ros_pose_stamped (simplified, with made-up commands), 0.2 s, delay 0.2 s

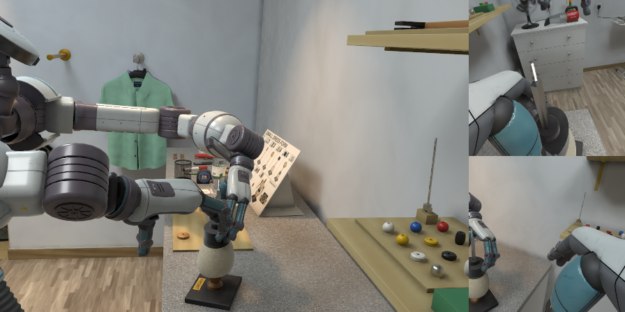R 679 -447 323, 9 52 -85, 88 35 31, 119, tips 21 -14 152, 30 130 154, 6 130 155. L 718 -109 188, -35 -16 -92, -40 92 -1, 74, tips 22 -10 153, 34 -108 155, 9 -101 154. Base. Camera 804 -1164 660, -5 97 -25, 100 7 5
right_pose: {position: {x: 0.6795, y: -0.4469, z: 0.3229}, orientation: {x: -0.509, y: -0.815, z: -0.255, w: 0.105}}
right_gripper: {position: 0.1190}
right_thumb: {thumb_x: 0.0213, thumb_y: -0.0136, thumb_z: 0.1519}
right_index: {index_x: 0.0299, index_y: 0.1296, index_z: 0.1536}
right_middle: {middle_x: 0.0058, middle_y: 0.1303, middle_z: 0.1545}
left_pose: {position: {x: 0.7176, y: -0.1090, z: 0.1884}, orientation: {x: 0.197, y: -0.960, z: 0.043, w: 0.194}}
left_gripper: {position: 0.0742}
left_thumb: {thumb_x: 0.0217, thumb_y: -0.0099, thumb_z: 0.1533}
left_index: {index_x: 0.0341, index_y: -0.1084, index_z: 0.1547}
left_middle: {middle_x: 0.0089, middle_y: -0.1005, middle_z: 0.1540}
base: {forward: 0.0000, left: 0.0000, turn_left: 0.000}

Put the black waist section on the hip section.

right_pose: {position: {x: 0.6792, y: -0.4469, z: 0.3234}, orientation: {x: -0.509, y: -0.815, z: -0.255, w: 0.105}}
right_thumb: {thumb_x: 0.0212, thumb_y: -0.0135, thumb_z: 0.1519}
right_index: {index_x: 0.0300, index_y: 0.1295, index_z: 0.1536}
right_middle: {middle_x: 0.0057, middle_y: 0.1302, middle_z: 0.1545}
left_pose: {position: {x: 0.7180, y: -0.1089, z: 0.1812}, orientation: {x: 0.198, y: -0.960, z: 0.043, w: 0.193}}
left_gripper: {position: 0.0592}
left_thumb: {thumb_x: 0.0223, thumb_y: -0.0314, thumb_z: 0.1514}
left_index: {index_x: 0.0329, index_y: -0.0967, index_z: 0.1546}
left_middle: {middle_x: 0.0089, middle_y: -0.0905, middle_z: 0.1530}
